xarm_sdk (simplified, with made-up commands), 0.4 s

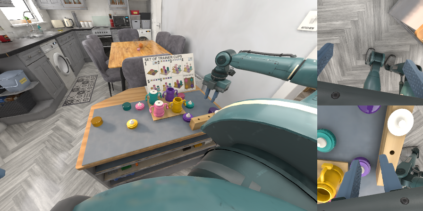R 283 -553 163, 0 0 -100, -100 2 0, 29. L 419 279 199, -1 1 -100, 11 -99 -1, 110. Base. Head -38 41. Camera 95 -52 512, 59 -47 -66, -62 -78 0
right.set_servo_cartesian([283.2, -553.4, 163.2, -180.0, 0.1, -91.1])
right.set_gripper_position(227)
left.set_servo_cartesian([418.8, 278.9, 198.5, -179.6, 0.3, 6.2])
left.set_gripper_position(850)
base.move(0.0, 0.0, 0.0)
head.move(-38.3, 41.2)

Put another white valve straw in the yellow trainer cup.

right.set_servo_cartesian([216.7, -586.4, 139.3, -179.9, 0.1, -91.6])
left.set_servo_cartesian([418.9, 278.5, 198.9, -179.6, 0.3, 6.2])
base.move(-0.1, 0.2, 0.0)
head.move(-38.1, 41.1)
